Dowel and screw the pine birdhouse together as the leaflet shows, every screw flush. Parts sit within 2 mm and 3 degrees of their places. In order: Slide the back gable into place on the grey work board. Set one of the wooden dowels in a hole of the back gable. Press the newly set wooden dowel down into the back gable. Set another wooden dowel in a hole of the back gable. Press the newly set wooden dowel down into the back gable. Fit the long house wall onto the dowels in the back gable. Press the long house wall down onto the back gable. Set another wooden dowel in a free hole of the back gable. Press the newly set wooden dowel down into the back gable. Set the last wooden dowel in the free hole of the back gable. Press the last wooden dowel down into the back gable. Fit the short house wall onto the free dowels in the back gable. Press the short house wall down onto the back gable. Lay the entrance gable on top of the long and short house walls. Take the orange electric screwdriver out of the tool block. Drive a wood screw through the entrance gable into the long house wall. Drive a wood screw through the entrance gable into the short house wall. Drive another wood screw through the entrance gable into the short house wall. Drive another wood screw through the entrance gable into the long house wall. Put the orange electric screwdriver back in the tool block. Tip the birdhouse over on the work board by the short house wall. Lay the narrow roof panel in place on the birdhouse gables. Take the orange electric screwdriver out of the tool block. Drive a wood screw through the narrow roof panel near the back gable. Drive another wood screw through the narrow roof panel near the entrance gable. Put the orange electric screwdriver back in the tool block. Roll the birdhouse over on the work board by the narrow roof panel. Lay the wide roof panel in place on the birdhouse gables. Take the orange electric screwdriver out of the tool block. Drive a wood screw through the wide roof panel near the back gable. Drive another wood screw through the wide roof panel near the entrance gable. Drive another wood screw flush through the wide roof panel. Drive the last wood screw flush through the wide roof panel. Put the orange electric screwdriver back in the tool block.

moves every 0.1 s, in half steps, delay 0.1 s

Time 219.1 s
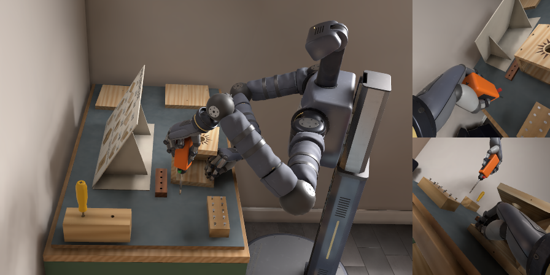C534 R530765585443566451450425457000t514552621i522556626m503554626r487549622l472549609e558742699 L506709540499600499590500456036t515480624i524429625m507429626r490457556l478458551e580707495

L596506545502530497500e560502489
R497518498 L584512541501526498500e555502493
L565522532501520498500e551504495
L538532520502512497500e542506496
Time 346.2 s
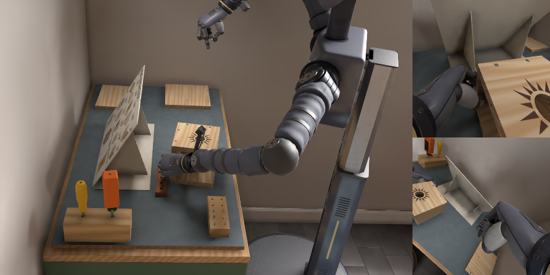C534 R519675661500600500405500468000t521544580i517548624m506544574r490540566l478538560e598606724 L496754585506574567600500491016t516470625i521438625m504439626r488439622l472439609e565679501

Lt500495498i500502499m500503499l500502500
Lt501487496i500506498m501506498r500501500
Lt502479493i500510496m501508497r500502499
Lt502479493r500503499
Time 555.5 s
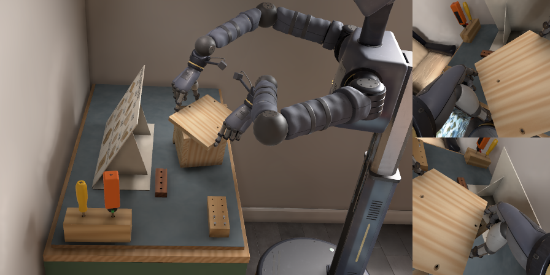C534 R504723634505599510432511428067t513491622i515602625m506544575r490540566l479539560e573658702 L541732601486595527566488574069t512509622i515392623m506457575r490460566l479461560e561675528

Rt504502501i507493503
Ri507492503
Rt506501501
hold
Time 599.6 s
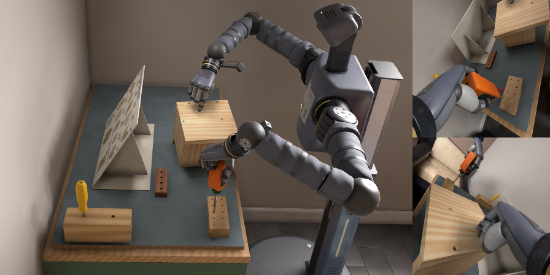C534 R515722629481594472475468409000t521544580i517550625m507543574r490540566l478539559e565679735 L529719529501600501577500436036t516480624i524429625m506429625r490457556l478458551e615693483

hold
L499500502
L499504502
L497508500
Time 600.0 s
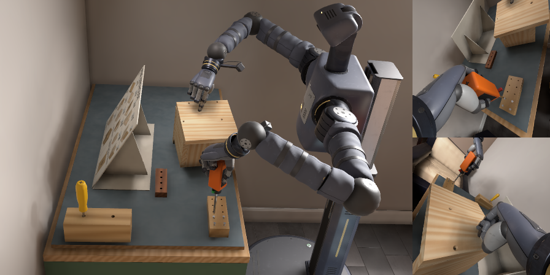C534 R515722629481594472475468409000t521544580i517550625m507543574r490540566l478539559e565679735 L529719529501600501577500436036t516480624i524429625m506429625r490457556l478458551e615693483

L497510500
L497508500
L497508500
L497510500
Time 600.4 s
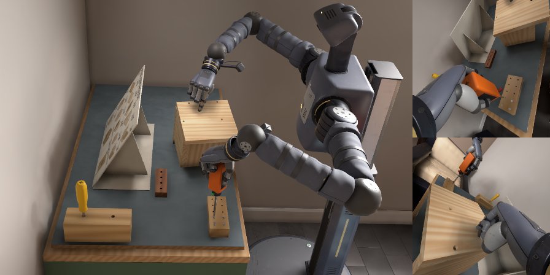C534 R515722629481594472475468409000t521544580i517550625m507543574r490540566l478539559e565679735 L529721529501600501577500436036t516480624i524429625m506429625r490457556l478458551e616693483

Ri497502500 L499510502
L499512502
Lt501467489
L497510500500500497500
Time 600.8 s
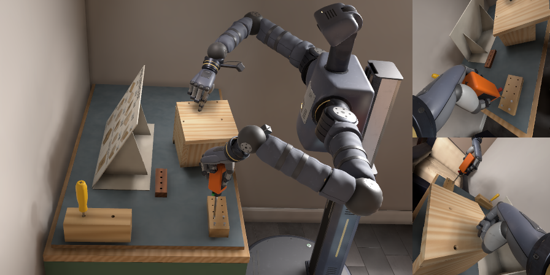C534 R516722629480594472475468409000t521544580i517551625m507543574r490540566l478539559e565679735 L529721529500600501577501436035t516480624i524429625m506429625r490457556l478458551e616693483

hold
hold
L497508500
hold
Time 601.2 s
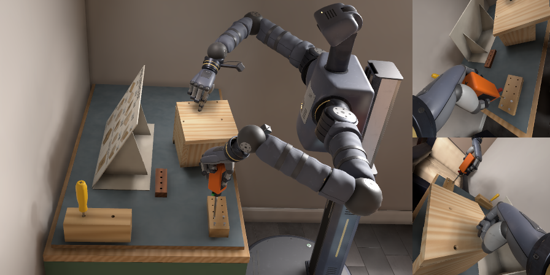C534 R516722629481594472475468409000t521544580i517551625m507543574r490540566l478539559e565679735 L529721529500600501577500436035t515480624i524429625m506429625r490457556l478458551e616693483

hold
Ri498501499
hold
hold
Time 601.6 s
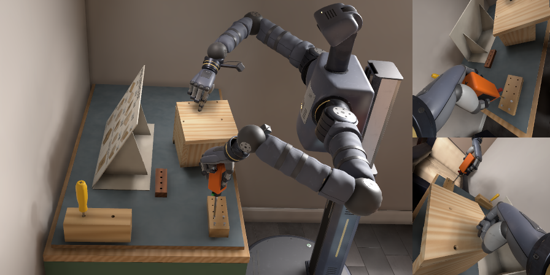C534 R516722629481594472475468409000t521544580i517551625m507543574r490540566l478539559e565679735 L529721529500600501577500436035t515480624i524429625m506429625r490457556l478458551e616693483

hold
hold
hold
hold
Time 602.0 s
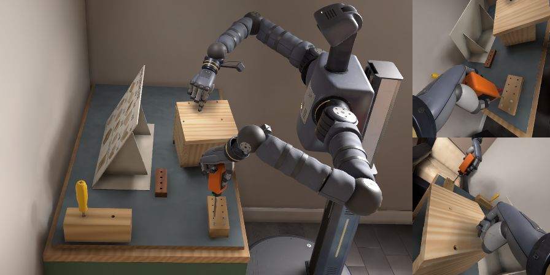C534 R516722629481594472475468409000t521544580i517551625m507543574r490540566l478539559e565679735 L529721529500600501577500436035t515480624i524429625m506429625r490457556l478458551e616693483

hold
L498506499
Ri498500499 L498492499t504467490i498517496m499517494
L497474500
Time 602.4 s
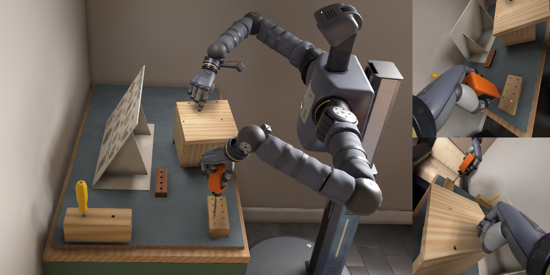C534 R515722629481594472475468409000t521544580i517551625m507543574r490540566l478539559e565679735 L529721529501600501577500436036t515480624i524429625m506429625r490457556l478458551e616693483

R498520503 L496456502
L497448500
Ri498502500 L499452502
L498462503
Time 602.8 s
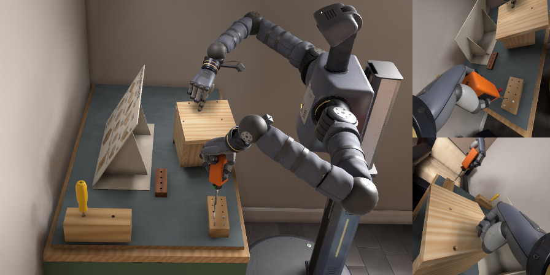C534 R515722629481594472475468409000t521544580i517550625m507543574r490540566l478539559e565679735 L529712529501600501577500436036t516480624i523429625m505430625r490457556l478458551e614693483

L496480502
hold
L497498500
hold
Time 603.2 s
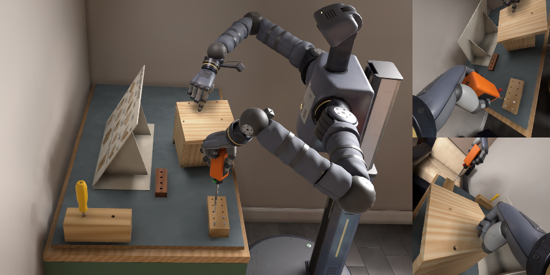C534 R515722629481594472475468409000t521544580i517550625m507543574r490540566l478539559e565679736 L529708529501600501577500436036t516480624i523429625m505430625r490457556l478458551e612692483

L496498505
L490490520
L481478540503500500500
Ri498502500 L473468562504500501500
L468460578504500501500t502466489
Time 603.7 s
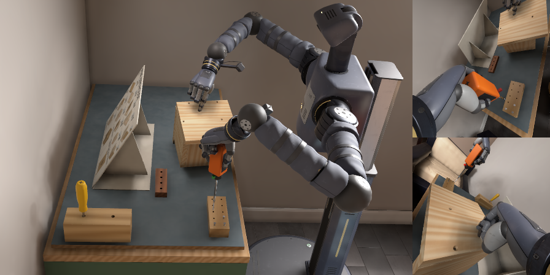C534 R515722629481594472475468409000t521544580i517550625m507543574r490540566l478539559e565679736 L527706533501600502577500436036t516480624i523429625m505430625r490457556l478458551e608691484

L466454589504500501500
L463452592507500500500e424468524
L462452591507500500500e424464529
L462452591507498500500e425464535
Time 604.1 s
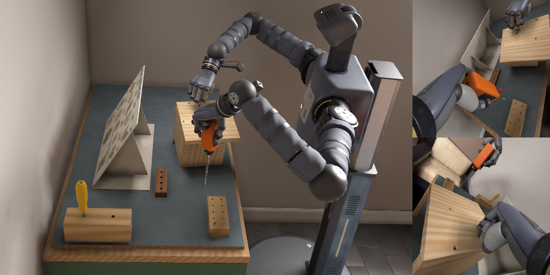C534 R515722629481594472475468409000t521544580i517551625m507543574r490540566l478539559e565679736 L521697552500600506577503436036t515480624i523429625m505430625r490457556l478458551e592686488

L463452592506498502500
Ri498502500 L463450592506500502500
Ri498502500 L463450592507500500500
L463452592507500500500
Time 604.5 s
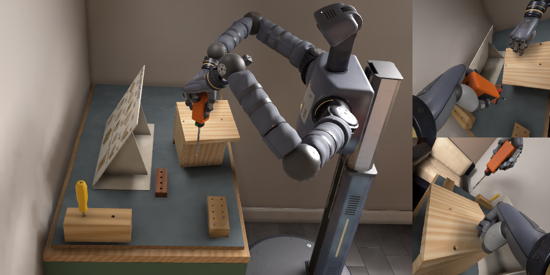C534 R515722629481594472475468409000t521544580i517551625m507543574r490540566l478539559e565679736 L513686572500599510577507437036t515480624i523429625m505430625r490457556l478458551e575678497

L462454591506500502500
L463454589506500502500e449458564
L466460584506500502500e459460560
L472474573504500501500
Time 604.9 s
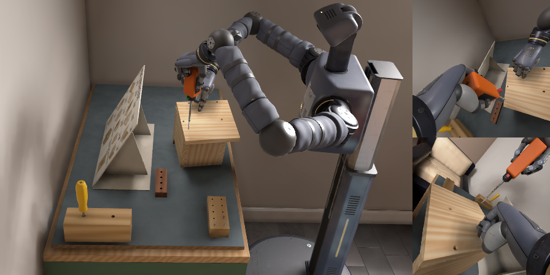C534 R515722629481594472475468409000t521544580i517551625m507543574r490540566l478539559e565679736 L505675592499599515577510437036t515480624i523429625m505430625r490457556l478458551e561669511

L480504545
L489528519502498501500
L495524504
L498508499
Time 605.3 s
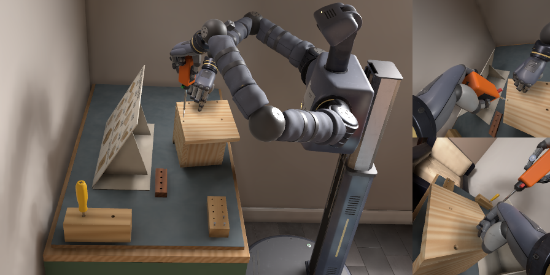C534 R516722629481594472475467409000t521544580i517551625m507543574r490540566l478539559e565679735 L501675603499599516577511438036t515480624i523429625m505430625r490457556l478458551e556667518

hold
Ri498502500
hold
L498500503
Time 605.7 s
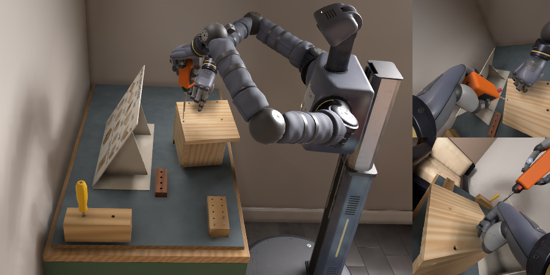C534 R515722629481594472475468409000t521544580i517551625m507543574r490540566l478539559e565679736 L502676603498599517578512438036t515480624i523429625m505430625r490457556l478458551e556667517

hold
L499504504
L498510503
L496514502t502467490
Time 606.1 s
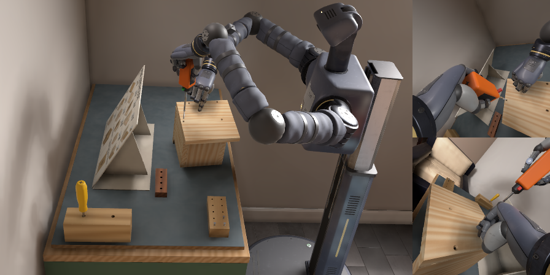C534 R515722629481594472475468409000t521544580i517551625m507543574r490540566l478539559e565679736 L502677604498599517577512438036t515480624i523429625m505430625r490457556l478458551e556668518

L495516504
L496516505
L496518505
L496518502
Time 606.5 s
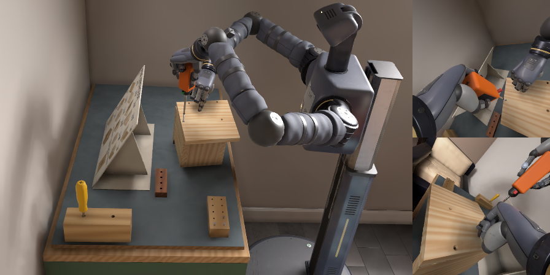C534 R515722629481594472475468409000t521544580i517551625m507543574r490540566l478539559e565679736 L502680605499599517578512438036t515480624i523430625m505430625r490457556l478458551e556669517

L496516502
L496510502
hold
hold
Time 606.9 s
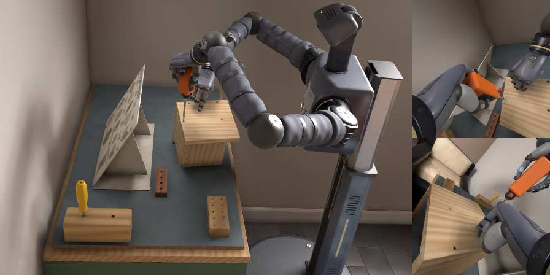C534 R515722629481594472475468409000t521544580i517551625m507543574r490540566l478539559e565679736 L501683605499599517578512438036t515481624i523430625m505430625r490457556l478458551e556671516

hold
L497502500
L496508502
L498512503
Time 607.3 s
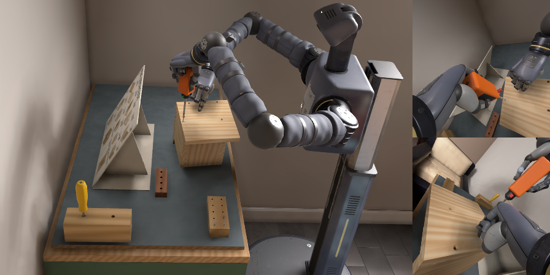C534 R515722629481594472475468409000t521544580i517551625m507543574r490540566l478539559e565679736 L502684605498599517578512438036t515481624i523430625m505430625r490457556l478458551e556671516

L498518503
L495522504
L494528505
L494532505
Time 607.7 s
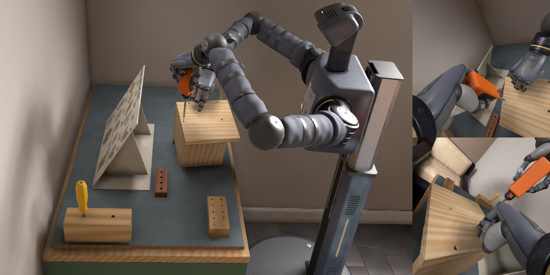C534 R516722629480594472475468409000t521544580i517551625m507543574r490540566l478539559e565679736 L502684605497598518578513438035t515480624i523430625m505430625r490457556l478458551e556671516

R495522504 L494536505t503466489
L493538507
Ri499500499 L491538506498502496500
R495522504 L491540506
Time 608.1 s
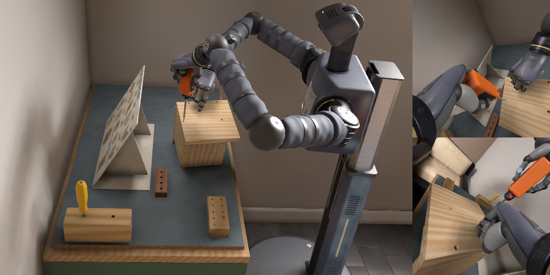C534 R516722629480594472475468409000t521544580i517551625m507543574r490540566l478539559e565679735 L502685605497598518578514439035t517480624i523429625m505430625r490457556l478458551e556672516

L491542506
hold
Ri499500499 L491542506
hold
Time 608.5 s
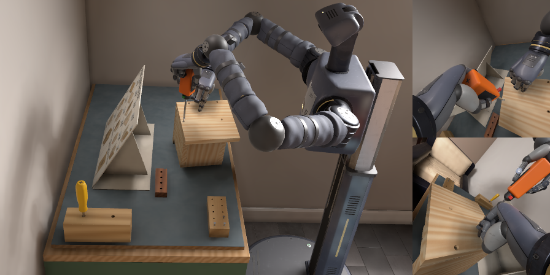C534 R516722629480594472475468409000t521544580i517551625m507543574r490540566l478539559e565679736 L502685605497598518578514438035t519480624i523429625m505431624r490457556l478458551e555672516

L491542506
Ri499499499
L491542506
Ri499499499 L491542506
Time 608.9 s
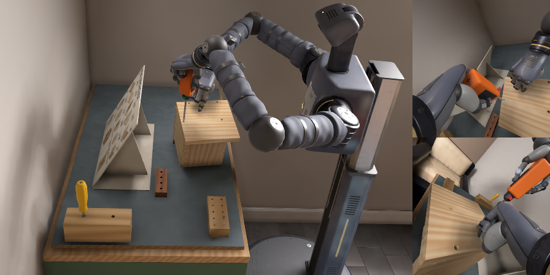C534 R516722629480594472475468409000t521544580i517551625m507543574r490540566l478539559e565679736 L502685605497598518578514439035t520480624i523429625m505431624r490457556l478458551e555672516

Ri499499499 L493544507
Ri499499499
L491542506
L490542507
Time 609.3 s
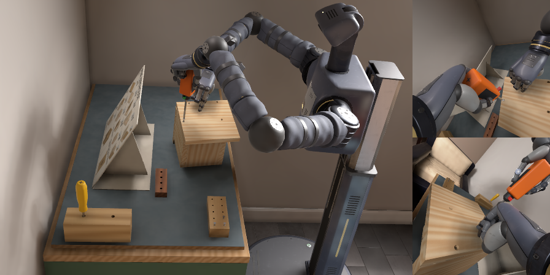C534 R516722629480594472475468409000t521544580i517551625m507543574r490540566l478539559e565679736 L502686606497598519578514439035t522480624i523428625m505432624r490457556l478458551e556673516

L491544506
Ri499498499 L491544506
hold
L491544506
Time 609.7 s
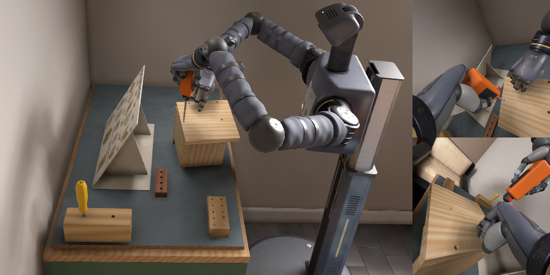C534 R516722629480594472475468409000t521544580i517551625m507543574r490540566l478539559e565679736 L502686606497598519578514439034t523480624i522428625m505432624r490457556l478458551e555673516

hold
L491544506
L491544506
L493544507
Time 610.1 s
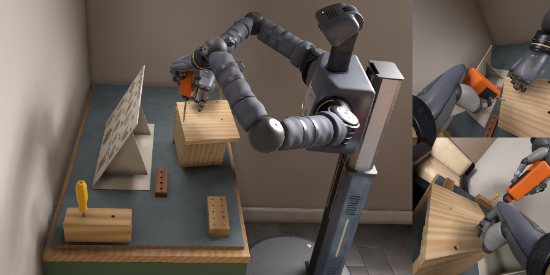C534 R516722629480594472475468409000t521544580i517551625m507543574r490540566l478539559e565679736 L502687606497598519578514439034t524480624i522428625m505433624r490457556l478458551e555673516

L493544507
hold
Ri500498499 L491544506
hold
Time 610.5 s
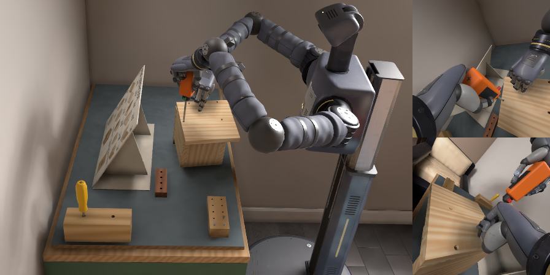C534 R516722629480594472475468409000t521544580i517551625m507543574r490540566l478539559e565679736 L502687606497598519578514439034t525480624i522428625m505433624r490457556l478458551e555673516

L492544504
L494544505
Ri500497499 L493544507
hold
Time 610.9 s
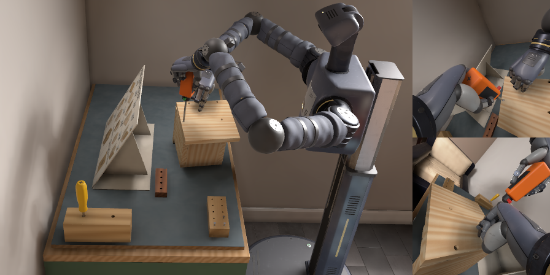C534 R516722629480594472475468409000t521544580i517551625m507543574r490540566l478539559e565679736 L502687606497598519578514439034t526480624i522428625m505433624r490457556l478458551e555674515

L493544507t494467490m501512496
hold
L492544504
L492544504
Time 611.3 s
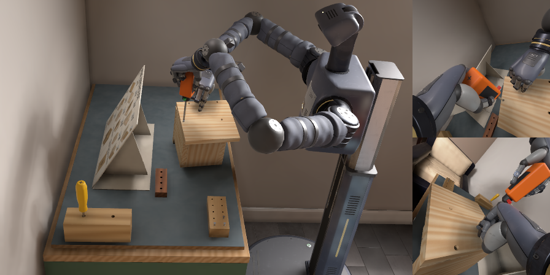C534 R516722629480594472475468409000t521544580i517551625m507543574r490540566l478539559e565679736 L502688606497598519578514439034t527480623i522428625m505434623r490457556l478458551e555674516

L493544507
L493546507
Ri500497498
hold
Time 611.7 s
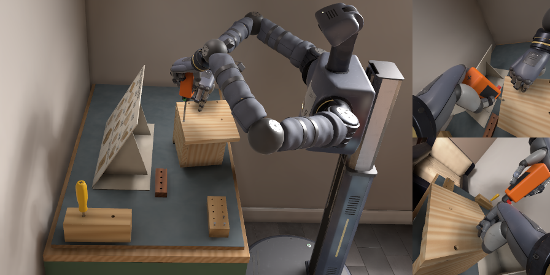C534 R516722629480594472475468409000t521544580i517551625m507543574r490540566l478539559e565679736 L502688606497598519578514439033t528480623i522428625m505434623r490457556l478458551e555674515

R495524504
L494546508
hold
hold
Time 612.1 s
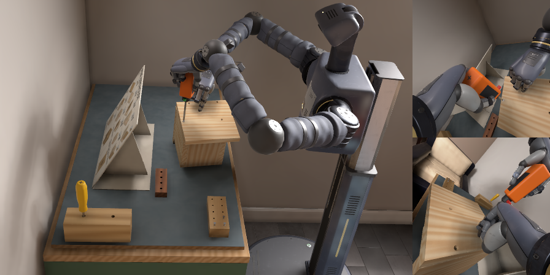C534 R516722629480594472475467409000t521544580i517550625m507543574r490540566l478539559e565679735 L502689606496598519578514439033t528480623i522428625m505434623r490457556l478458551e555674515

hold
L494546505
hold
L493546507
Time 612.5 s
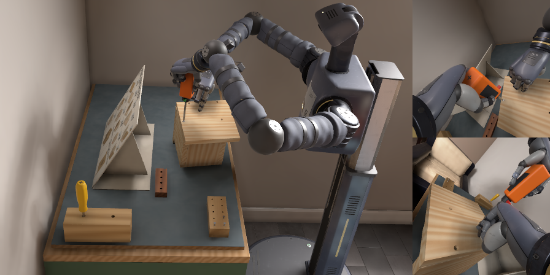C534 R516722629480594472475467409000t521544580i517550625m507543574r490540566l478539559e565679735 L502689606496598519578515440033t529479623i522428625m505434623r490457556l478458551e555674515

Ri500498499
hold
hold
L494546508
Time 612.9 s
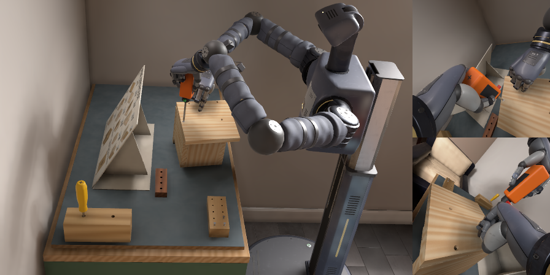C534 R516722629480594472475467409000t521544580i517550625m507543574r490540566l478539559e565679735 L502689606496598519578514440033t529479623i522428625m505434623r490457556l478458551e555674515

hold
hold
hold
hold
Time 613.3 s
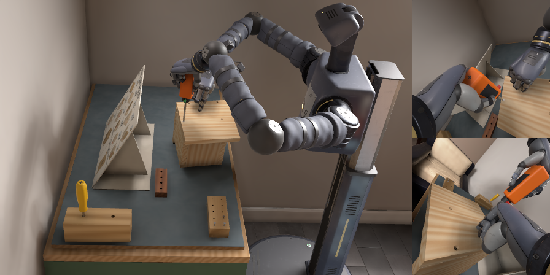C534 R516722629480594472475467409000t521544580i517550625m507543574r490540566l478539559e565679735 L502690606496598519578514440032t532479623i521428625m505435623r490457556l478458551e555674515

L495544506
L494546505
hold
L494544505
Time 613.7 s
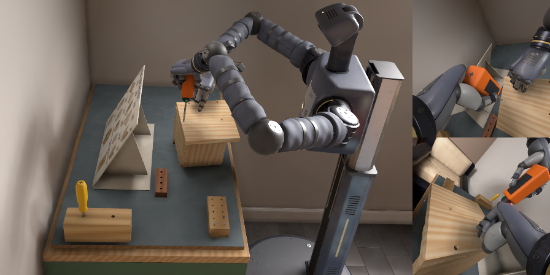C534 R516722629480594472475467409000t521544580i517551625m507543574r490540566l478539559e565679735 L502690606496598519579515440029t539477622i520428625m505438622r490457556l478458551e555675515

L494546505
hold
hold
L492546504
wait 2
L496532499
L496518495
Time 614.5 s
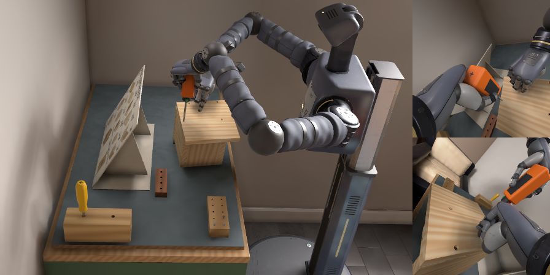C534 R516722629480594472475467409000t521544580i517551625m507543574r490540566l478539559e565679735 L502690606497598520579515440029t539477622i520428625m505438622r490457556l478458551e555675515

L496504495
L497490493
R496522505 L499474494t487470491i500520495m500511495
L498456496t494470490m500515493
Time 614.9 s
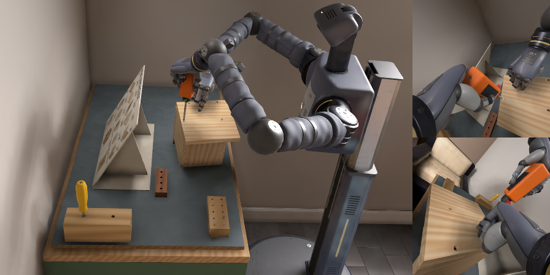C534 R516722629481594472475467409000t521544580i517550625m507543574r490540566l478539559e565679736 L502688605499598518578512438034t526478624i523426626m506432625r490457556l478458551e556674515

L497452500t501468490m500517493
Ri499500499 L498462503t502468489
L498478503t502468489
Lt502468489
